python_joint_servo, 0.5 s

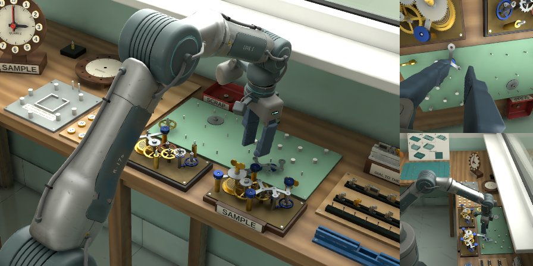R joints 19 37 81 6 61 17, 638 -186 50, 5 8 -100, 62 78 9, 35. Torso joints 25. Base. Camera -617 -439 934, 79 24 -56, 32 -95 5
arm.servo_j([0.333, 0.638, 1.409, 0.103, 1.066, 0.290])
arm.gripper.move(0.035)
torso.move(0.025)
base.move(0.000, 0.000, 0.000)

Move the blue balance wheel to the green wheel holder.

arm.servo_j([0.263, 0.514, 1.551, 0.067, 1.051, 0.676])
arm.gripper.move(0.014)
